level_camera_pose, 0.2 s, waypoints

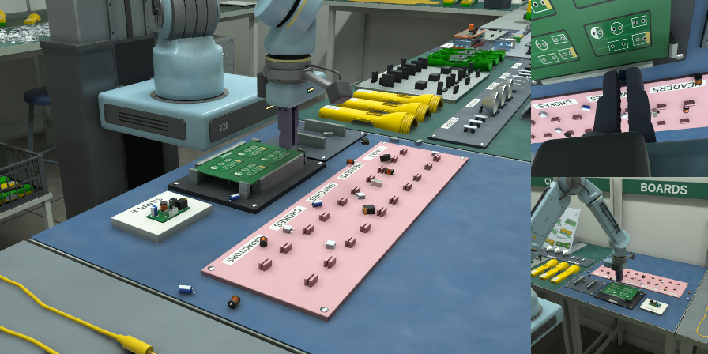R 32 263 781, 0 100 0, 54 0 84, 6. Base. Camera 319, 0 38 92, 100 0 0
R508566445500600500554500584006 B500500500

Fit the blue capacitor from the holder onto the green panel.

R501568446500600500554500584000
